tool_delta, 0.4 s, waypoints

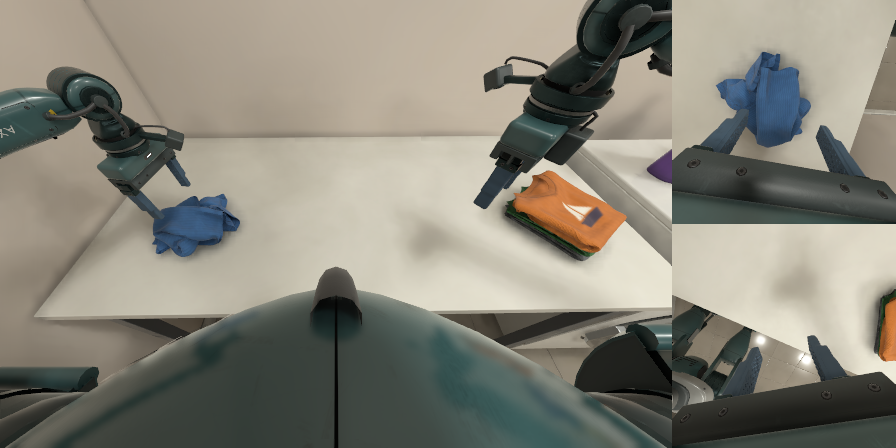R 254 247 263, 0 100 -1, 77 1 64, 61. L -362 350 350, 1 100 0, -16 0 -99, 90. Base. Head 0 52. Camera 1305, 0 79 62, 100 0 0

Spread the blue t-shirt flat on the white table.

R500500500 L508503505501496499493 B500500500 E500500
